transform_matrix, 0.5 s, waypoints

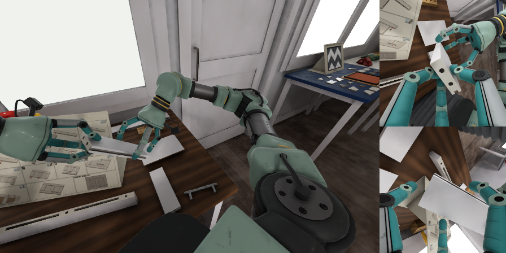R 452 -163 196, 0 71 -71, 0 71 71, 108, tips 0 -62 146, 54 31 147, -54 31 146. L 453 -56 275, 0 -70 -71, 3 -71 70, 10, tips 0 23 147, 7 -6 142, -3 -6 145. Base. Head -44 38. Camera 88 -61 543, 57 -55 -62, -69 -72 0
right matrix: -1.000 0.002 -0.002 0.452 0.000 0.705 0.709 -0.163 0.003 0.709 -0.705 0.196; gripper: 0.108; thumb: 0.000 -0.062 0.146; index: 0.054 0.031 0.147; middle: -0.054 0.031 0.146
left matrix: 0.999 0.033 0.002 0.453 0.025 -0.711 -0.702 -0.056 -0.022 0.702 -0.712 0.275; gripper: 0.010; thumb: 0.000 0.023 0.147; index: 0.007 -0.006 0.142; middle: -0.003 -0.006 0.145
base: 0.000 0.000 0.000
head: -0.766 0.663

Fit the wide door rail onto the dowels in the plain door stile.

right matrix: -1.000 0.003 0.000 0.389 0.002 0.779 0.628 -0.237 0.002 0.627 -0.779 0.202
left matrix: 0.998 0.065 0.000 0.456 0.047 -0.726 -0.686 -0.047 -0.044 0.685 -0.727 0.282; gripper: 0.009; thumb: 0.000 -0.003 0.133; index: -0.010 0.006 0.128; middle: 0.016 0.016 0.126
base: 0.000 0.000 -0.001
head: -0.764 0.663
